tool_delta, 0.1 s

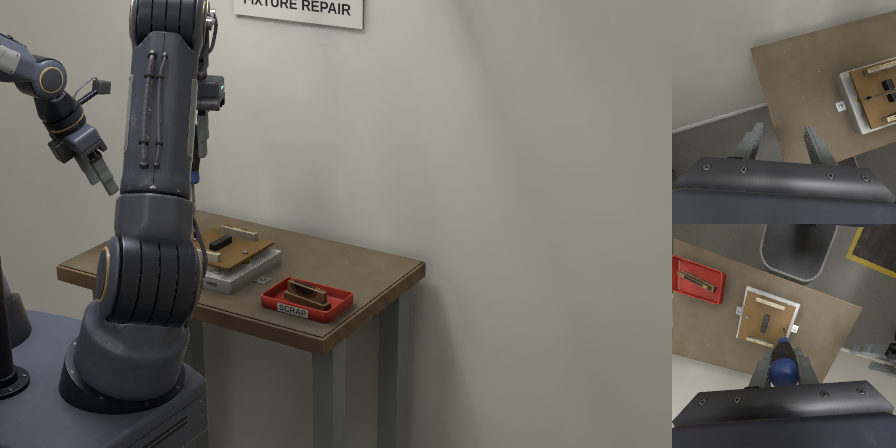R -240 561 1763, 0 100 0, -99 0 13, 29. L -410 650 1853, 34 91 25, 60 0 -80, 58. Base. Camera 769, 0 37 93, 100 0 0

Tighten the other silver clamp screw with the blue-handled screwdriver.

R499501505500500557471 L500500500 B500500500
